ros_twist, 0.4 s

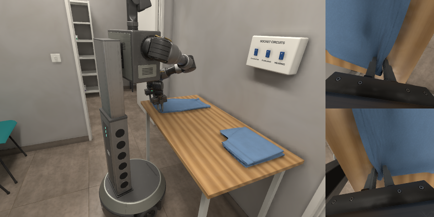R 274 14 815, 13 -3 -99, 97 -22 14, 19. L 326 222 815, 13 -3 -99, -97 22 -13, 19. Base. Camera -432 -1001 1397, 53 74 -41, 82 -57 3

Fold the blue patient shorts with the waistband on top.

right_twist: {linear: {x: 0.012, y: -0.004, z: 0.000}, angular: {x: -0.03, y: -0.04, z: 0.00}}
right_gripper: {position: 0.009}
left_twist: {linear: {x: 0.010, y: -0.005, z: 0.003}, angular: {x: -0.03, y: -0.05, z: 0.00}}
left_gripper: {position: 0.008}
cmd_vel: {linear: {x: 0.000, y: 0.000}, angular: {z: 0.000}}
